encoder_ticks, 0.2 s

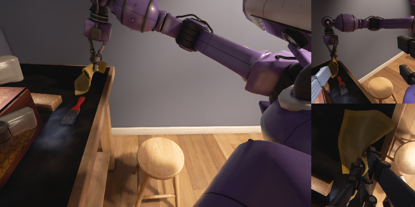R joints 120 50 -59 59 -93 94 80, 785 -105 983, 14 15 -98, -68 -70 -20, 4. L joints 24 72 46 117 -33 69 -44, 450 236 1154, 21 -97 -11, -98 -21 2, 128. Torso joints 310. Camera 201 251 1251, 47 -67 -58, -78 -62 9
3419,2620,1374,2721,987,3118,2956,4,2319,2865,2569,3380,1671,2830,1553,128,310

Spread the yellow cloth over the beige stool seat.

3408,2696,1416,2821,1014,3106,2987,7,2318,2865,2569,3380,1671,2830,1553,128,310
